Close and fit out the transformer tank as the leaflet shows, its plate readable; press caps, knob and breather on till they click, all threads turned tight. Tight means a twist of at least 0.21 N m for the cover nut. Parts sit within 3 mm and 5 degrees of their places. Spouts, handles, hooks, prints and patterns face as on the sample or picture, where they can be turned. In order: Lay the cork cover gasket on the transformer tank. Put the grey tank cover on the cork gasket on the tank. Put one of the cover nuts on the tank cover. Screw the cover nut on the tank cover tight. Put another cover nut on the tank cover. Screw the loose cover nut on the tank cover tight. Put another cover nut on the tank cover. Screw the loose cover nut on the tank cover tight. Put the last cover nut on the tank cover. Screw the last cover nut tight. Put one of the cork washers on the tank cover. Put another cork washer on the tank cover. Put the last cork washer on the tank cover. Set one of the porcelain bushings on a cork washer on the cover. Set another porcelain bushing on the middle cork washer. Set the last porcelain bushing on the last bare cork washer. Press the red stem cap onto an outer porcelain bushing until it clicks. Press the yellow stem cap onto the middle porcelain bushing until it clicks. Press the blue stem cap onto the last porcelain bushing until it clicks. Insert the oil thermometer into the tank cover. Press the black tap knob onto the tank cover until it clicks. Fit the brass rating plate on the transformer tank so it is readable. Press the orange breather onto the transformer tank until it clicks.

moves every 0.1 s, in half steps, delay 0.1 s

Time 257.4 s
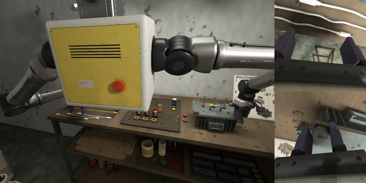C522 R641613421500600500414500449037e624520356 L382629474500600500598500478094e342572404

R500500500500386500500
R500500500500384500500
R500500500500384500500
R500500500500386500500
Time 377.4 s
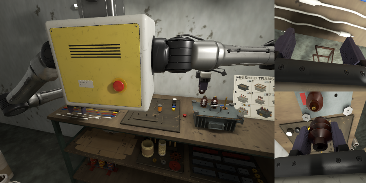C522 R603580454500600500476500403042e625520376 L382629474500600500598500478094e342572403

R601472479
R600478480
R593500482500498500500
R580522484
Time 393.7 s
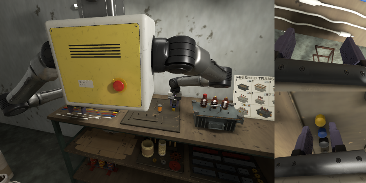C522 R564628489500600500403500523036e601553422 L382629474500600500598500478094e342572403

hold
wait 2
R501498499
hold
hold
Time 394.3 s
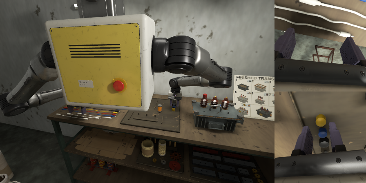C522 R564628489500600500403500523036e601553421 L382629474500600500598500478094e342572403

R500502500
R497514500500504500500
R497526500
R497538500500504500500
R497542500
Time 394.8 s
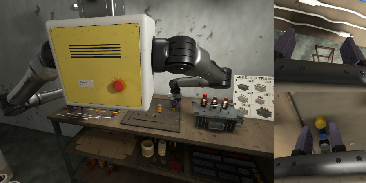C522 R564633489500600500403500526036e599556422 L382629474500600500598500478094e342572403

R499536499
R501524499
R500512500
hold
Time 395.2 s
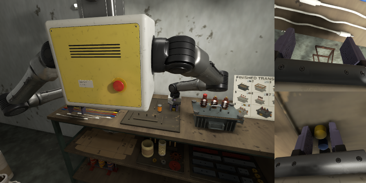C522 R564639488500600500403500526036e598559422 L382629474500600500598500478094e342572403

hold
R500500500500500500464
hold
hold
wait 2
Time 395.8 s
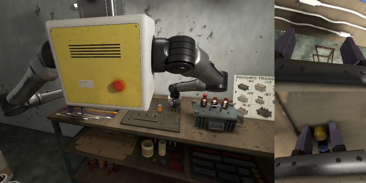C522 R564639488500600500403500526027e598559422 L382629474500600500598500478094e342572403

hold
hold
hold
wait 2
R500484500
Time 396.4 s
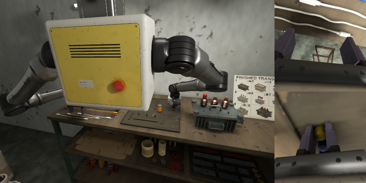C522 R564639488500600500403500526023e598559422 L382629474500600500598500478094e342572403

R500466500e513478501
R503442500
R507424498
R514412494
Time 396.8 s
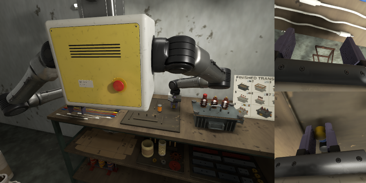C522 R565625488500600500403500526023e602553421 L382629474500600500598500478094e342572403

R521406486
R530408479500490500500
R541416473500478500500e541448464
R552424467499472501500
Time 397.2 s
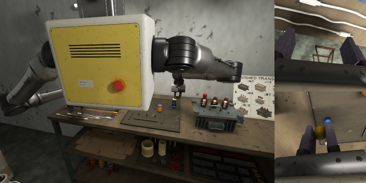C522 R572605483500600501401500516023e610543415 L382629474500600500598500478094e342572403

R561432461497470500500
R566442455499470499500
R570448453500470500500
R574456451500470500500
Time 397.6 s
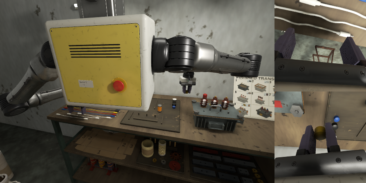C522 R587593473500600500400500493023e618534401 L382629474500600500598500478094e342572403

R579462450500470500500
R579466450500470500500
R577466449500470500500
R578468447500470500500
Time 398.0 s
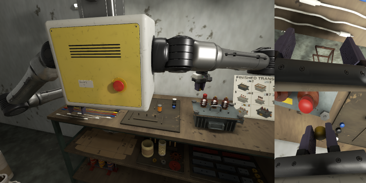C522 R602586464500600500404500473023e623527386 L382629474500600500598500478094e342572403

R580476448500472500500
R573498453499472499500
R561520461499474499500
R536532476500482500500
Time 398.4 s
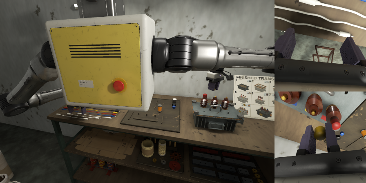C522 R617585454500600500411500454023e625524374 L382629474500600500598500478094e342572403

R514532491500490500500
R503520500500494500500
R500506500
hold
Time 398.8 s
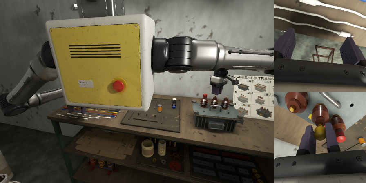C522 R619590452500600500414500449023e625524373 L382629474500600500598500478094e342572403

hold
R500502500
R499506501
R500510500
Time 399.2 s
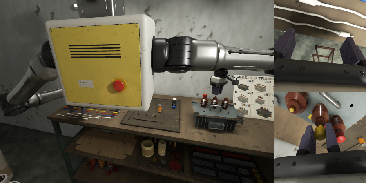C522 R619590452500600500414500449023e625525373 L382629474500600500598500478094e342572403

R501510501
R501510501
R499512501
R497512500
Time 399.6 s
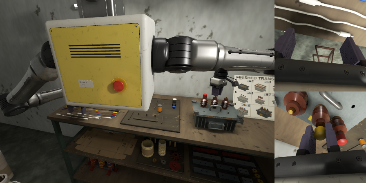C522 R619592452500600500414500449023e625525374 L382629474500600500598500478094e342572403

R500510500
R500510500
R499512501501500499500
R499510501
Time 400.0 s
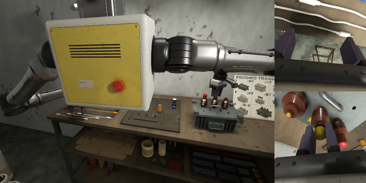C522 R619595452500600500414500449023e625526374 L382629474500600500598500478094e342572403

R500510500
R500512500e500496506
R500516500
R500520500
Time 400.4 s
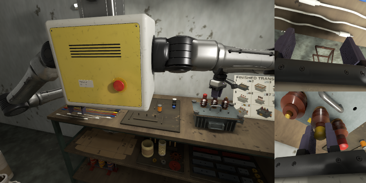C522 R619595452500600501414500449023e625525374 L382629474500600500598500478094e342572403

R500524500
R500526500499500499500
hold
R499500501500500500500
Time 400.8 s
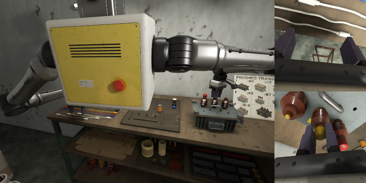C522 R619595452500600500414500449023e625525374 L382630474500600500598500478094e342572403

hold
hold
hold
hold
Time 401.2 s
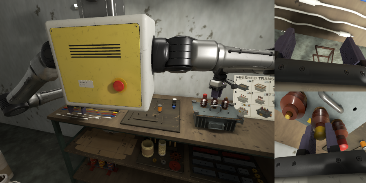C522 R619595452500600500414500449023e625525374 L382629474500600500598500478094e342572403

hold
R499502501
R499502501500500500510
R499502501500500500509
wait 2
R500498500
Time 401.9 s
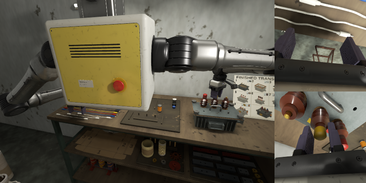C522 R619596453500600500414500449033e625525375 L382629474500600500598500478094e342572403

R500484500
R497466503500502500504
R484448515500504500500
R466442531500506500500
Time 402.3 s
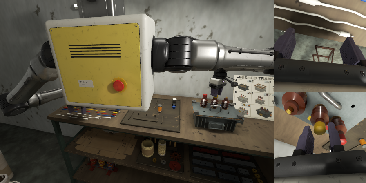C522 R617589454500600500413500450032e625524374 L382629474500600500598500478094e342572403

R443468551500512500500
R428498564500518500500
R421520569500520500500
R422530567500522500500
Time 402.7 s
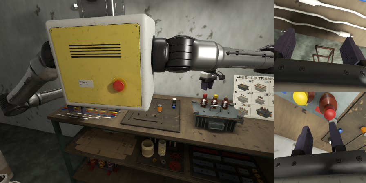C522 R601587468500600500407500463036e623528388 L382629474500600500598500478094e342572404

R424534566500522500500e475524586
R425536567500520500500
R425538567500520500500
R426546563500520500500
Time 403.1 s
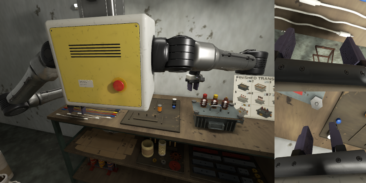C522 R587594481500600500403500476036e617534406 L382629474500600500598500478094e342572403

R432554560501520501500
R435560557501520501500
R443570551500522500500
R451580542501522499500
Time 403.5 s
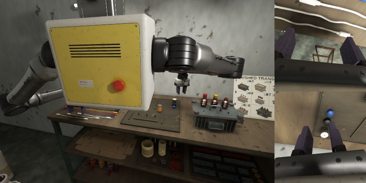C522 R572607493500600499400500492036e606543421 L382629474500600500598500478094e342572403

R464588530501520499500e455542537
R480586519500516500500e461540524
R491570510500512500500e472532513
R496548504501508501500
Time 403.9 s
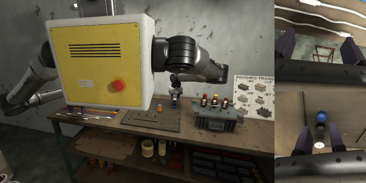C522 R567626498500600499400500505036e597552427 L382629474500600500598500478094e342572403

R500522500
hold
R500500500501500499500
hold
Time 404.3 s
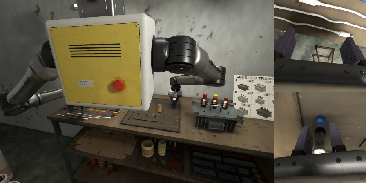C522 R567628498500600500400500506036e597553427 L382629474500600500598500478094e342572403

hold
R500512500499502501500
R501526501499504501500
R499538501500504500500
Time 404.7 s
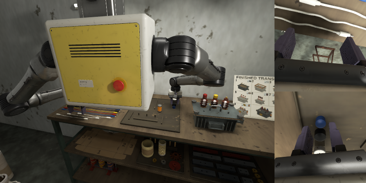C522 R567631498499600500400500507036e595555428 L382629474500600500598500478094e342572403

R499540501500504500500
R500536500
R500524500
R500512500
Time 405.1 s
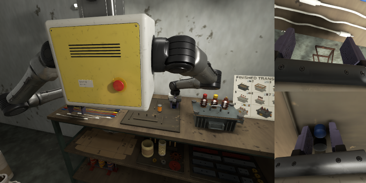C522 R567638498499600500400499509036e592559428 L382629474500600500598500478094e342572403

hold
hold
R500500500500500500464
hold
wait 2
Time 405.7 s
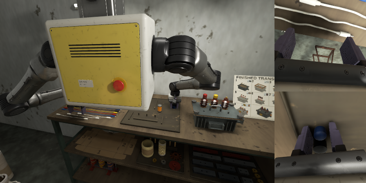C522 R567639498499600500400499509034e592559428 L382629474500600500598500478094e342572403

hold
hold
hold
hold
R500484500
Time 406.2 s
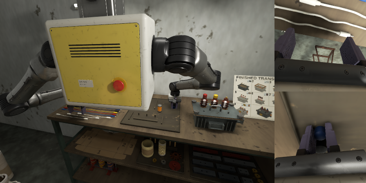C522 R566639498499600500400499509022e592559428 L382629474500600500598500478094e342572403

R501464501
R506440500
R508420494e535456491
R516408488
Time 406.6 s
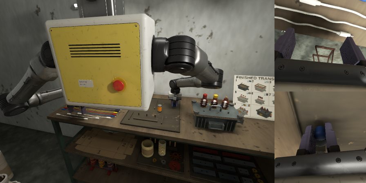C522 R567629498499600500400499509022e597553427 L382629474500600500598500478094e342572403

R526406480499498499500
R537410472500490500500
R549418464499482501500
R560430455499478501500
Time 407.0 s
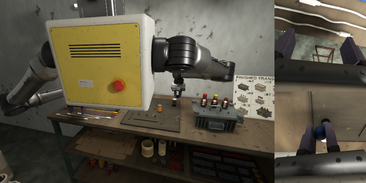C522 R574609493500600500400500504022e607543419 L382629474500600500598500478094e342572403

R566438452500476500500
R570448447499476499500
R573452444499478499500e538462435
R577460443500478500500e535462429
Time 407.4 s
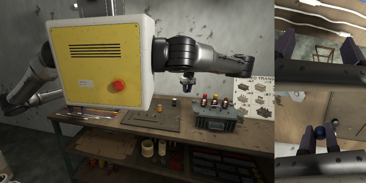C522 R590595481500600500401500485022e617535405 L382629474500600500598500478094e342572403

R578466441500476500500e531464428
R580470440500476500500
R580472440500478500500
R581472441500478500500
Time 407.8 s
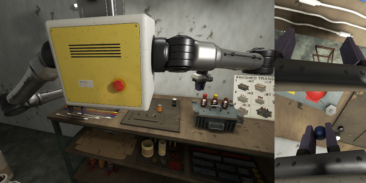C522 R605589469500600500405500469022e623528389 L382629474500600500598500478094e342572403

R581472441500478500500
R580474440500478500500
R578482441499478499500
R574502446499478499500
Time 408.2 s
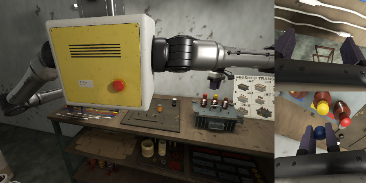C522 R623583456500600500411500454022e625523374 L382629474500600500598500478094e342572403

R562522453500480500500
R537534472500486500500
R515534489500490500500
R503522500
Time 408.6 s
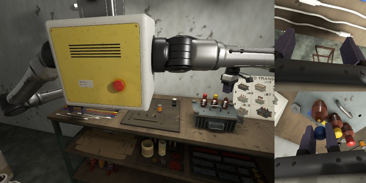C522 R634589448500600500418500442022e625523369 L382629474500600500598500478094e342572403

hold
hold
hold
hold
